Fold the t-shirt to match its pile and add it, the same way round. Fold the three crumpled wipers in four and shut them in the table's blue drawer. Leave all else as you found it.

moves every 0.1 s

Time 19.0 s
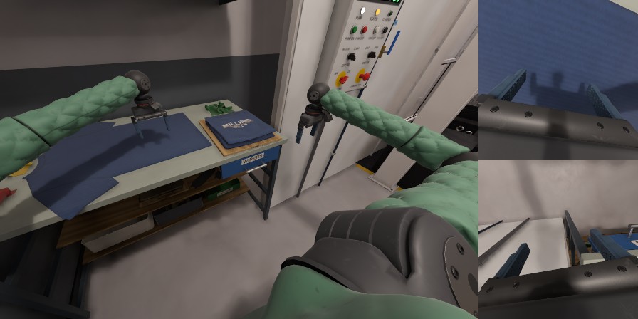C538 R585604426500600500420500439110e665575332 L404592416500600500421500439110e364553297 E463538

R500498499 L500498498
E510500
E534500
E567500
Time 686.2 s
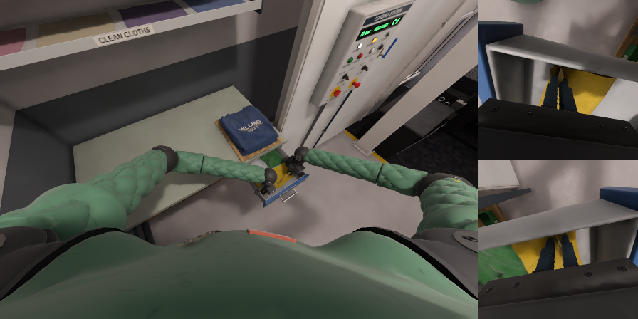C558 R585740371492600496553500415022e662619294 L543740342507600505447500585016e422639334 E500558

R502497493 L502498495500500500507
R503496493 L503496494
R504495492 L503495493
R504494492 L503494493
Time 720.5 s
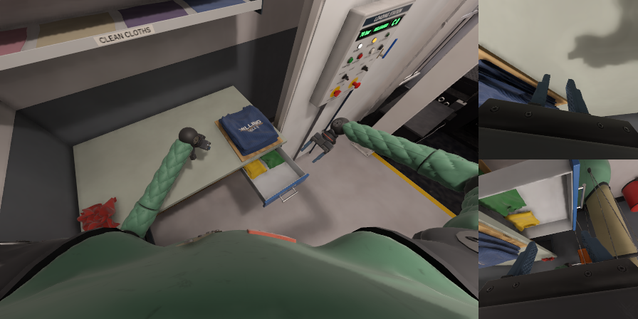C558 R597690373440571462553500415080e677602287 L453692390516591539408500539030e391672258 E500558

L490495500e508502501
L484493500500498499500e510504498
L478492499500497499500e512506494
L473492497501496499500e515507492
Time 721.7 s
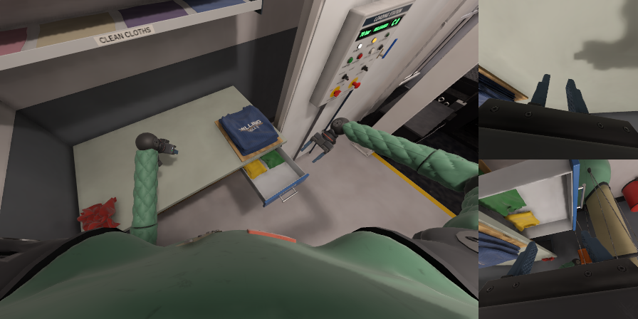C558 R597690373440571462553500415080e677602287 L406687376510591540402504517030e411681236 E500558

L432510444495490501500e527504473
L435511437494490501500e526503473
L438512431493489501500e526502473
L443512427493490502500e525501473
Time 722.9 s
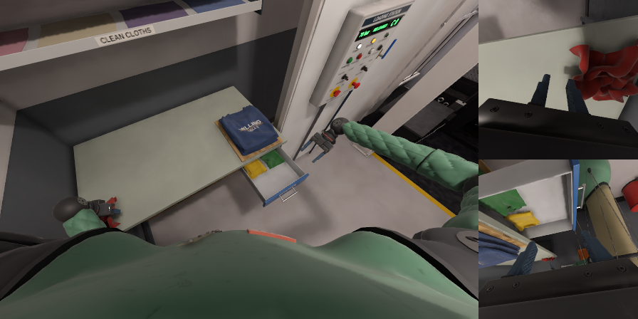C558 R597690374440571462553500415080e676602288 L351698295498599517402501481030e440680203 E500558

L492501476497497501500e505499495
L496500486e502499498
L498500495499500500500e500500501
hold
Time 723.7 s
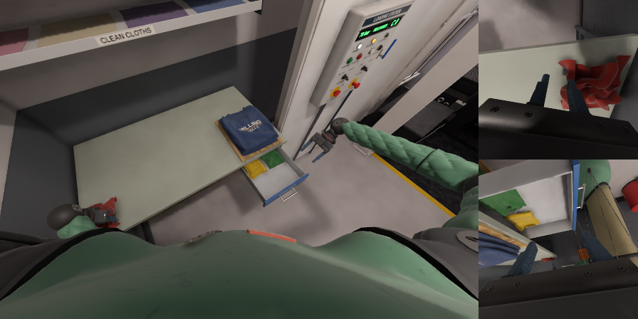C558 R597690374440571462553500415080e676602288 L349698288497599513402500478033e441679201 E500558

L498508498497497501500
L498514497496495502500
L498517498495494502504
L498520497495494502500
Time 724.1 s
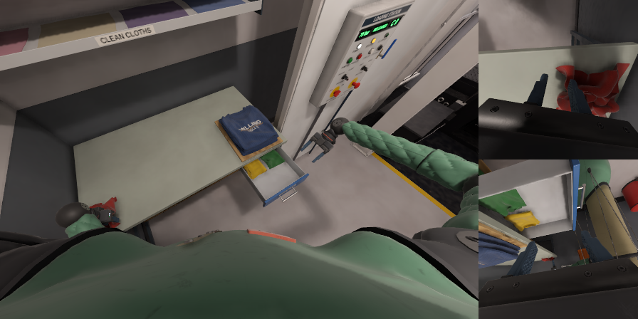C558 R597690374440571462553500415080e676602288 L349704287493600506404495471037e442679202 E500558

L497519497496495502503
L498518497496495502500
L499514498497496501500
L499511499
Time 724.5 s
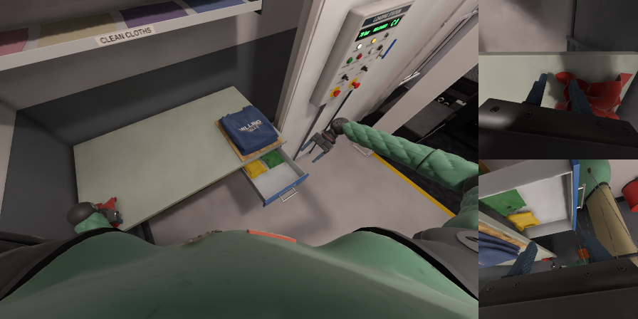C558 R597690374440571462553500415080e676602288 L349711287491600501406492466040e444680203 E500558

L498509500
L499507500500500500500
L499507499
L499506499
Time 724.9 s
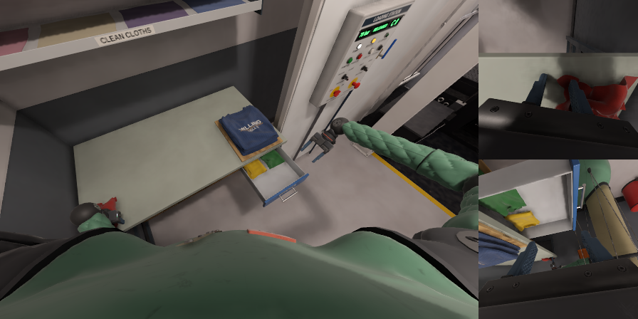C558 R597690374440571462553500415080e676602288 L348715287491600500406492466040e444680203 E500558

L499505499
L499503499
L499502499
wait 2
L498502499500500501495
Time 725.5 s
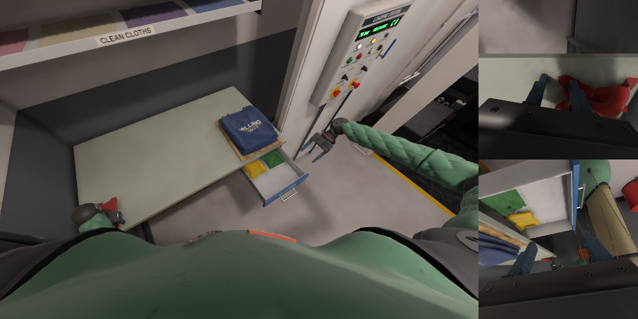C558 R597690374440571462553500415080e676602288 L348716287491600501406492466040e444680203 E500558

L497501498
L496501498499500501500
L496501498499500502495
L495501498
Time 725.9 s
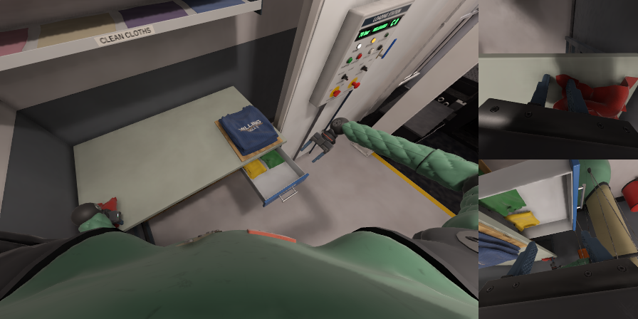C558 R596690374440571462553500415080e676602288 L347715287490600500407491466031e444680202 E500558

L496501498500500502495
L495501497499500502500
L496501497499500502495
L495501497e502501503
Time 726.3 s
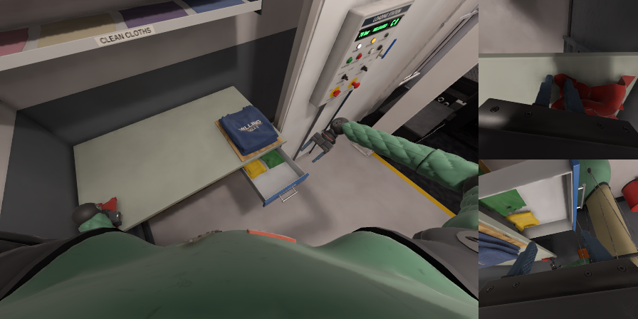C558 R596690374440571462553500415080e676602288 L346715286488599499407489466023e443679202 E500558

L496500498500500501495
L496500498
L496500498500500500495
hold
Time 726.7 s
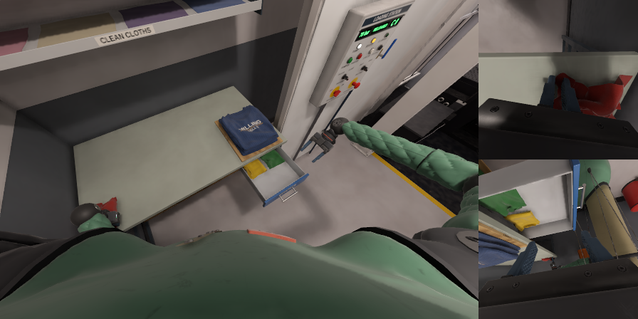C558 R597690374440571462553500415080e676602288 L345715286488599499407488466013e443680202 E500558

L499499499500500500496
hold
L499499499500500500497
hold
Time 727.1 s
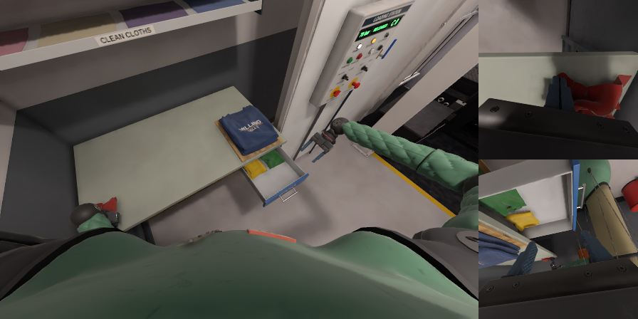C558 R597690374440571462553500415080e676602288 L345715286488599499407488466001e444680203 E500558

hold
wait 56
L500501500
hold
hold
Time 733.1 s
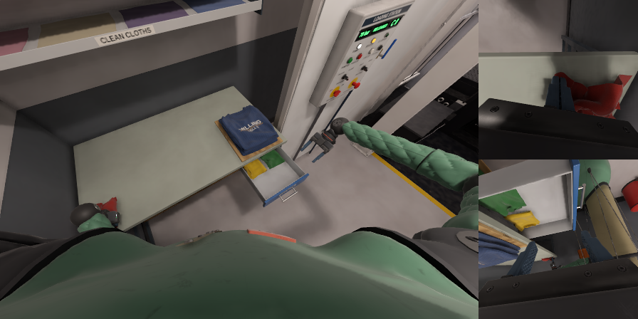C558 R597690374440571462553500415080e676602288 L345715286487599499407488466001e443680203 E500558

hold
L499499499501500499506
L500497499502500499507
L500494499502500498500
L500492499502499498505
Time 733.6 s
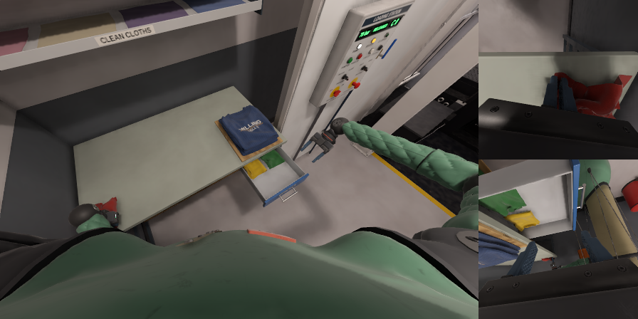C558 R597690374440571462553500415080e676602288 L346715286489599500407489466006e444680203 E500558

L500491500502496498500
L500492500502492498505
L499491500502488498500
L499491500502486498504
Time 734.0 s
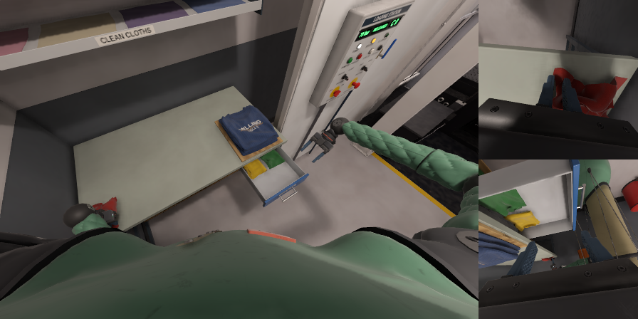C558 R597690374440571462553500415080e676602288 L346711286492600502411493456016e446681207 E500558

L499491501502485498500
L500493501502485498503
L500496500502485499500
L500498500501484500500
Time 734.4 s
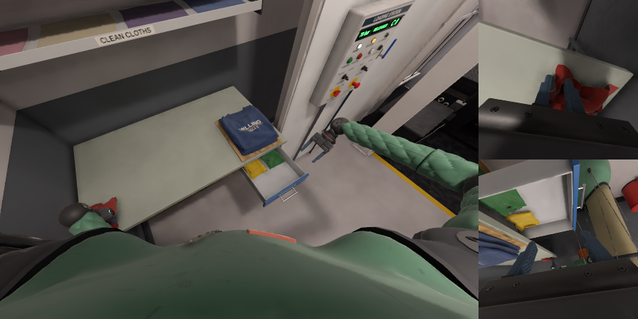C558 R597690374440571462553500415080e676602288 L346708286493600504422497437023e450682215 E500558

L499498500501484500500
L500498500501483501505
L500499499501483501500
L500499500501483500503e509500513
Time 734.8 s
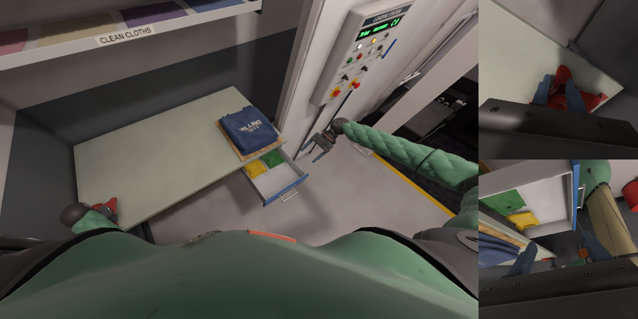C558 R597690374440571462553500415080e676602288 L346707287492600504437497422028e456682223 E500558

L499499501501483500500e501500502
L499498500501482501503e498500495
L500499499501482501500e498500493
L500499500501483501500e498500495
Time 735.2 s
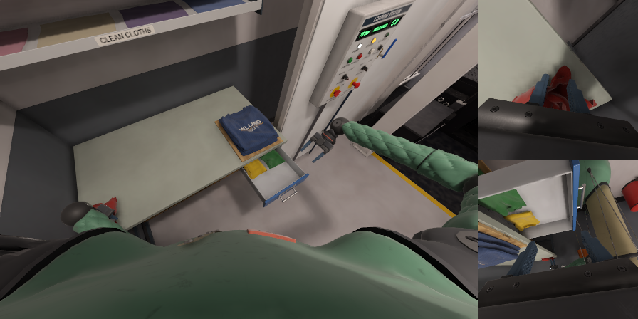C558 R597690374440571462553500415080e676602288 L346707287490599503462498407034e455682221 E500558

L500499500501484501500e502500503
L500499500501484501505e504500505
L500499500501485501500e504500507
L499499499501485501503e501500502
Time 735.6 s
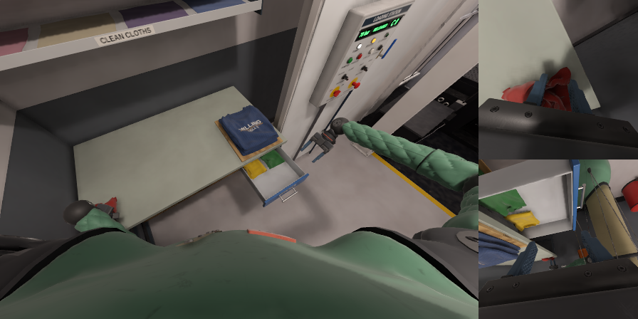C558 R597690374440571462553500415080e676602288 L347707287488599501484499401039e456682222 E500558

L499499499501486501500e496500495
L499499499500488501500e493499491
L500500499500490500500
L500500500501491500500
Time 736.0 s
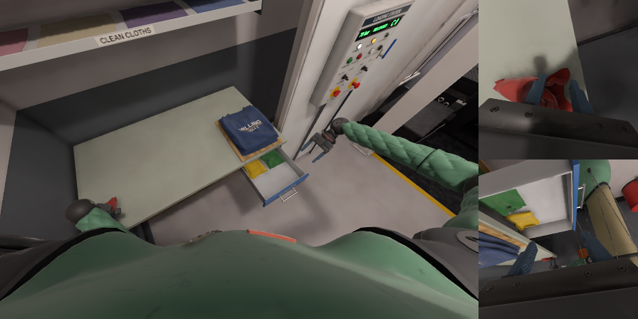C558 R597690374440571462553500415080e676602288 L347707287486599499502499400042e455682220 E500558

L500500500501494500500
L499499500500498500503
hold
hold
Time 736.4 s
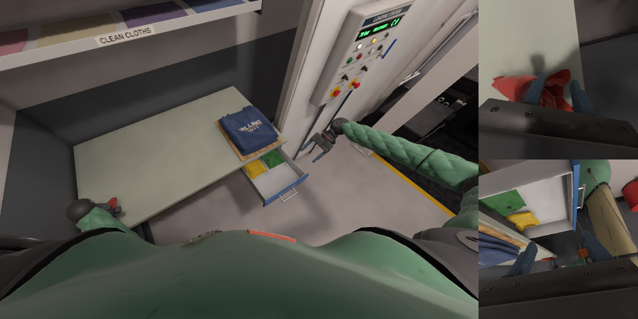C558 R597690374440571462553500415080e676602288 L347707288486599499508500400045e456682222 E500558

L499500498
hold
hold
hold
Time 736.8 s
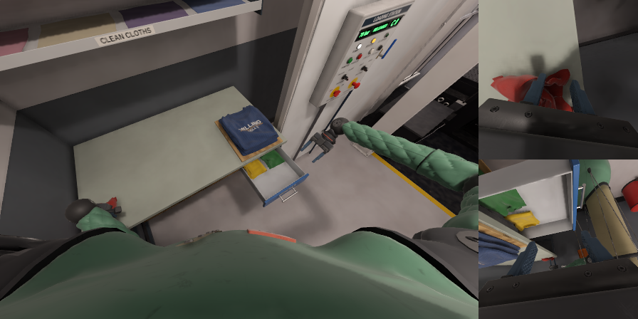C558 R597690374440571462553500415080e676602288 L347707287486599499507500400045e456682222 E500558

L498501499500503500496
L497503498500506500500
L496505495500508499495
L496507494500509499495e491499485
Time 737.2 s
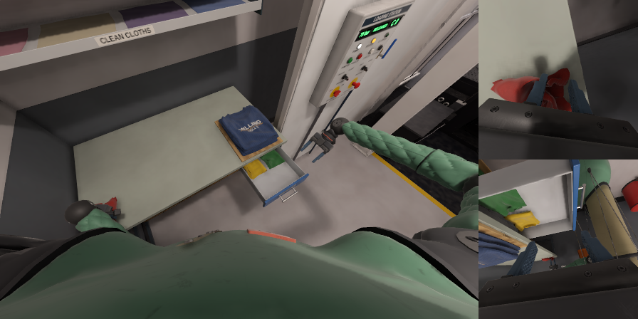C558 R597690374440571462553500415080e676602288 L346708286487599500499500400036e455682219 E500558

L496509494500510499494
L496510495500510499495
L496509496501509499496
L497508497501507500500
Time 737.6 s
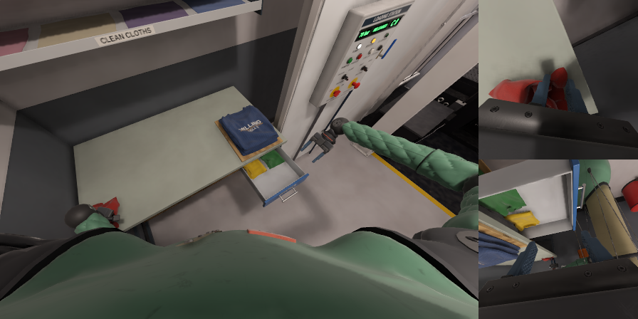C558 R597690374440571462553500415080e676602288 L345712285488599502485500401029e451681213 E500558

L498508498500504500500
L499507499
L499506499
L499506499
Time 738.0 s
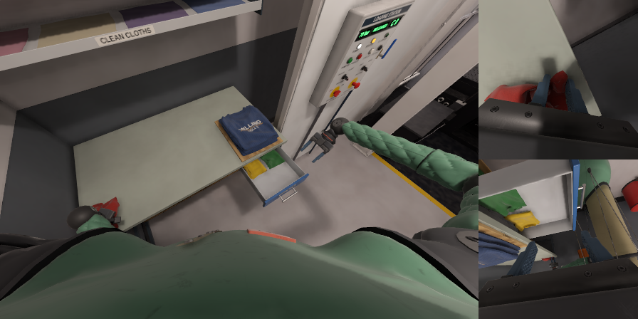C558 R597690374440571462553500415080e676602288 L344715285488599502483500401029e451681211 E500558

L499504500
L499503499
L499503499
hold
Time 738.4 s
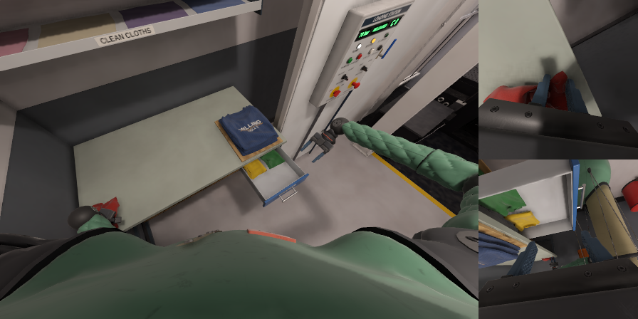C558 R596690374440571462553500415080e676602288 L344716285488599502483499401029e451681211 E500558

hold
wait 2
L499502499500500500496
hold
hold
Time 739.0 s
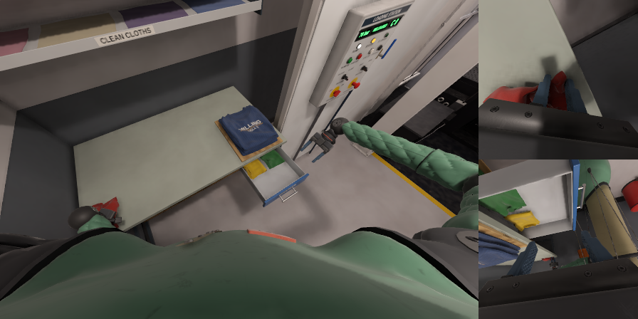C558 R596690374440571462553500415080e676602288 L344716285487599502483500401025e451681211 E500558

hold
L500502499500500499496
hold
hold
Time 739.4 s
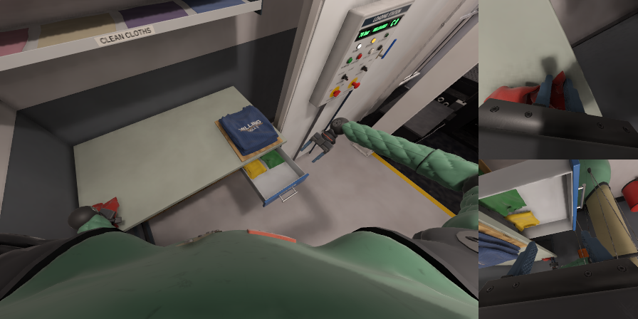C558 R596690374440571462553500415080e676602288 L344716285488599502483500401022e451681211 E500558

L499502499500500500495
hold
hold
L499502499500500499495
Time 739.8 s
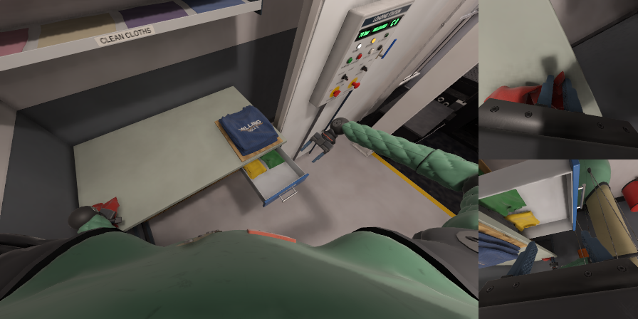C558 R596690374440571462553500415080e676602288 L344716285487599502483500401018e451681211 E500558

hold
hold
hold
L499502499500500500496
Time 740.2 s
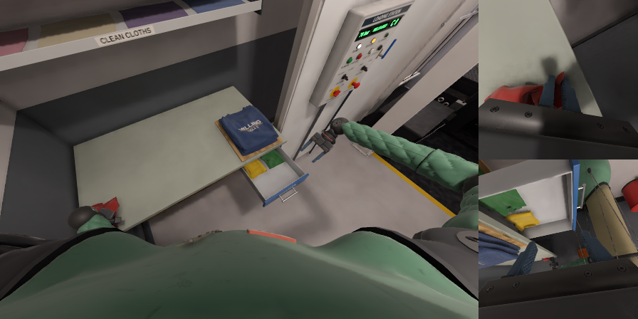C558 R596690374440571462553500415080e676602288 L344716285488599502483500401010e451681211 E500558

hold
L500501499500500500497
hold
L499502499500500499497
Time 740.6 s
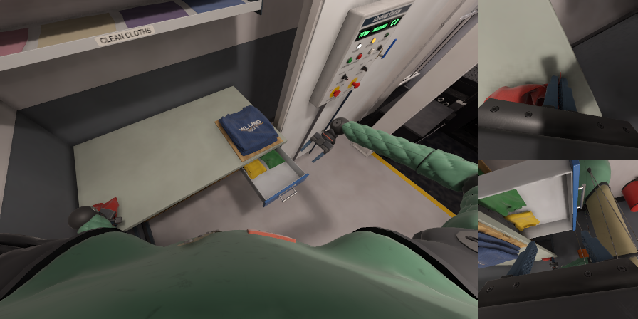C558 R596690374440571462553500415080e676602288 L344716285487599502483500401004e451681211 E500558

hold
hold
hold
hold
L499501499500500500504
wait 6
L500496499500500501500
L500490500500501502500
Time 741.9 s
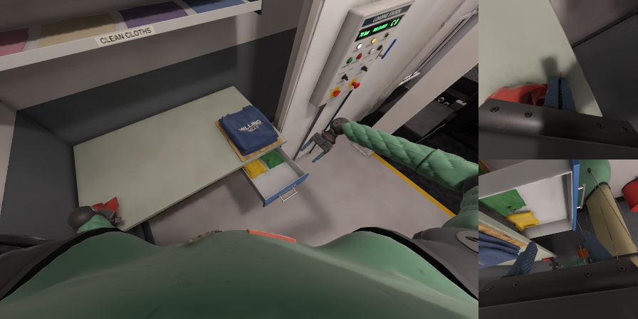C558 R597690374440571462553500415080e676602288 L344715285487599502483500402003e451681211 E500558

L500483502501503503500
L500478503501503504500
L501476504501504505500
L502477505501504505500
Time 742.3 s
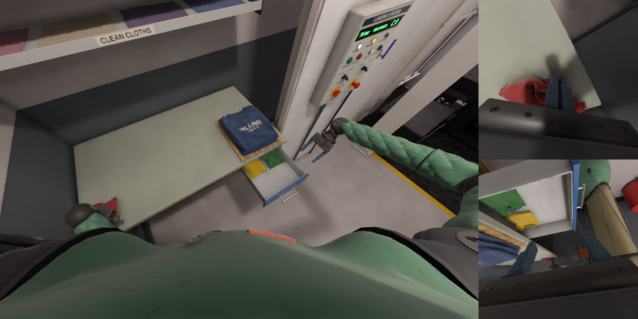C558 R597690374440571462553500415080e676602288 L345708286483598504479500402003e452681209 E500558

L503479508501506505500
L504481512502509504500
L507482519502511505500
L510483524502512505500
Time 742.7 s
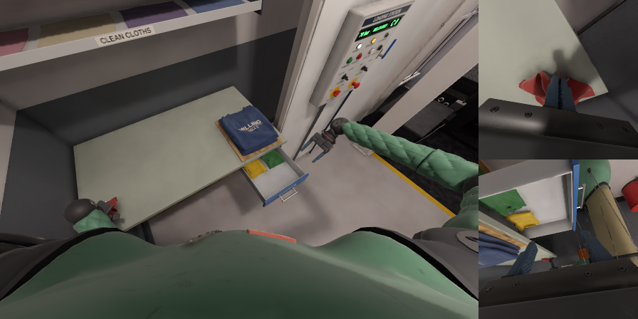C558 R597690374440571462553500415080e676602288 L347699292476597508467500406003e450680207 E500558

L513483529502512505500
L515483532503513505500
L518483535504514505500
L520484536504514505500
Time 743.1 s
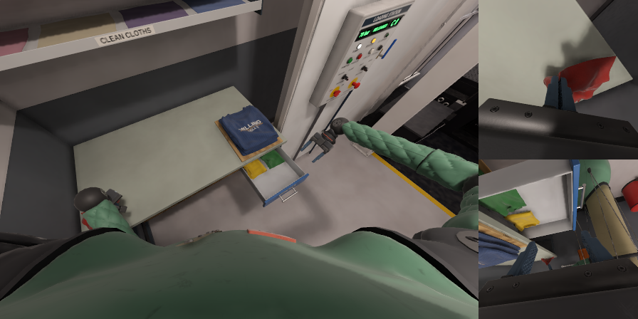C558 R597690374440571462553500415080e676602288 L354692306470594517450500414003e449681207 E500558

L522485535504514504500
L523485534503514504500
L525485532504514504500
L526486529504514503500
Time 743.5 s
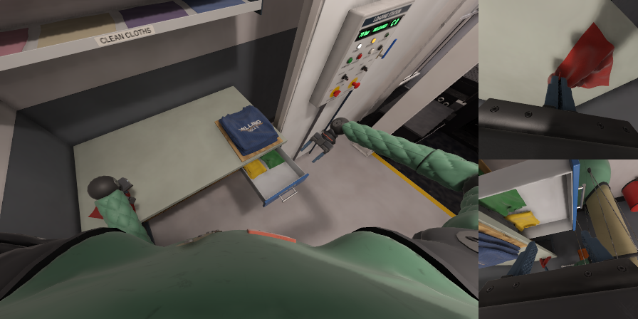C558 R597690374440571462553500415080e676602288 L364686320469591527434499425003e447681209 E500558

L527487525504514502500
L527488523503513502500
L528488523503513502500
L530488524502513502500
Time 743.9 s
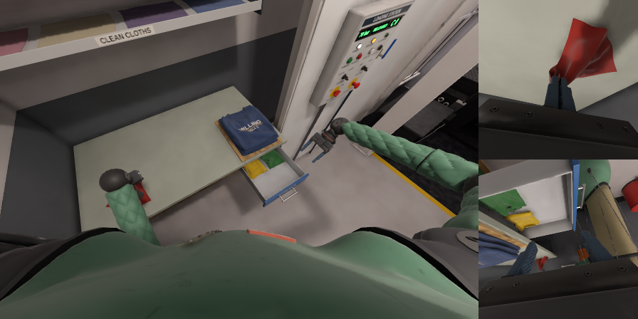C558 R597690374440571462553500415080e676602288 L375681331471589537421500439003e446681209 E500558

L531489524502513501500
L530490523503513501500
L531490524503513500500
L532489524503513500500
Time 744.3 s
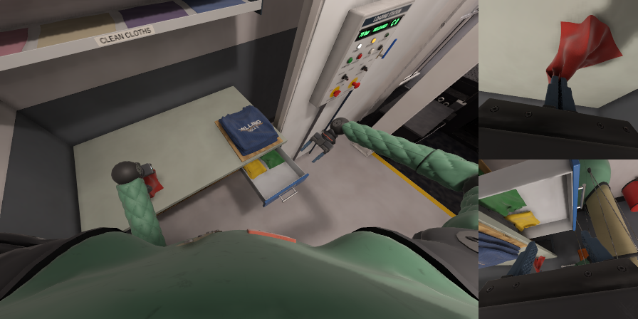C558 R596690374440571462553500415080e676602288 L389677341477587544411500455003e444681211 E500558

L532489523503513501500
L532490522503513501500
L531490522502513500500
L531489522502513500500
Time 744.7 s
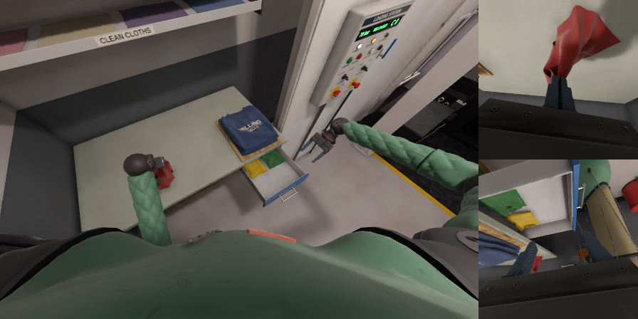C558 R596690374440571462553500415080e676602288 L401673350483585550405499470003e442682215 E500558

L531489522502513500500
L530489520502512500500
L530488518501512499500
L532487516500512499500
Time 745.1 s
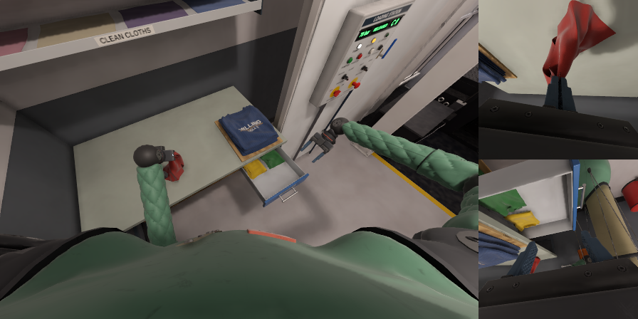C558 R596690374440571462553500415080e676602287 L414669359492584554401499487003e439683222 E500558

L534488513500512499500
L536487510500512500500
L538487507500512500500
L539486505501512499500
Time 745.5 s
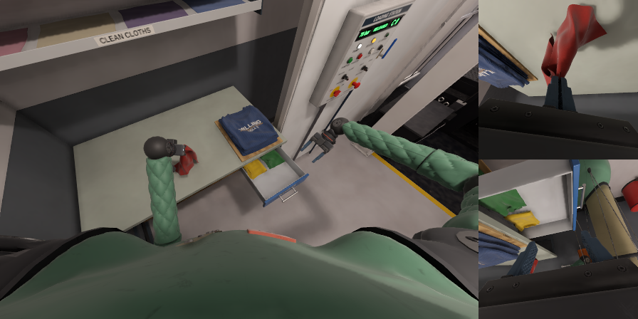C558 R596690374440571462553500415080e676602287 L431663365503584554400499506003e438684229 E500558

L540487502501512499500
L542487500500511500500e509501516
L543487498500511500500e511501516
L543486497500512499500e510500516
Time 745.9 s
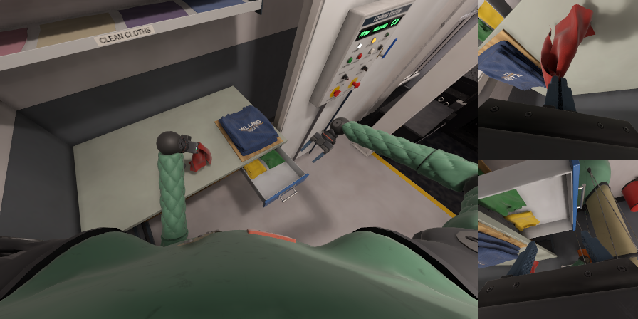C558 R596690374440571462553500415080e676602287 L449658366511584553403499522003e440684233 E500558

L541487496500512499500
L541487495500511499500
L540488494500511499500
L540487494500511500500
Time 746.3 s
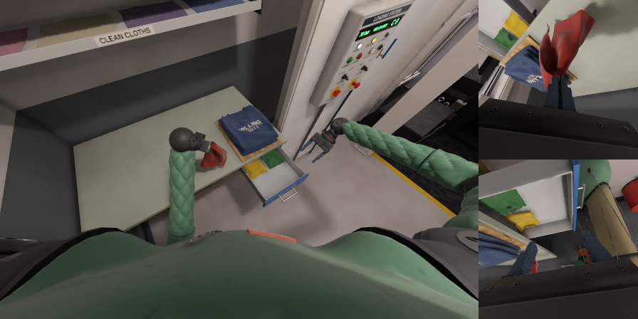C558 R596690374440571462553500415080e676602287 L464654365519584551407500536003e443684237 E500558

L539487493499511500500
L536488492499510500500e514499516
L521492494
hold
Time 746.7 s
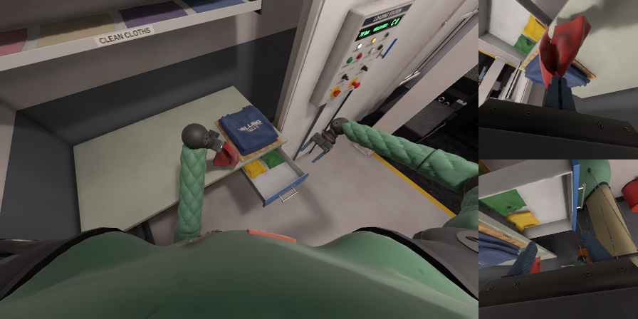C558 R596690374440571462553500415080e676602287 L480649362526584547413499549003e447684242 E500558

hold
hold
L499499499
hold
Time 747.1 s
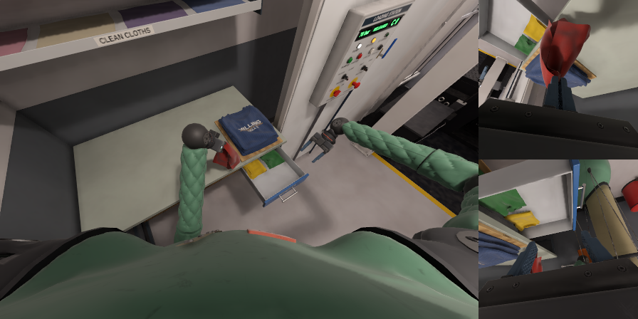C558 R596690374440571462553500415080e676602287 L480649362526584547413500549003e447684242 E500558

hold
hold
hold
hold
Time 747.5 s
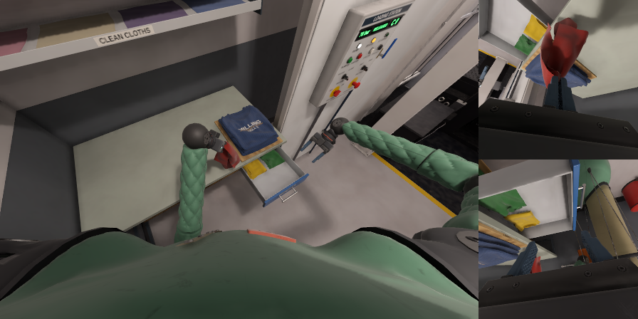C558 R596690374440571462553500415080e676602287 L480649362526584547413500549003e447684242 E500558

hold
hold
hold
hold
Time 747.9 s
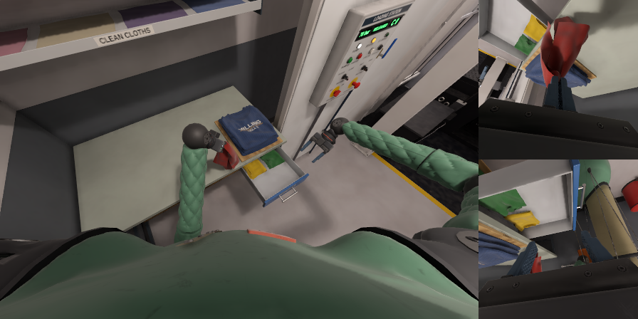C558 R596690374440571462553500415080e676602287 L480649362526584547413500549003e447684242 E500558

hold
hold
hold
hold
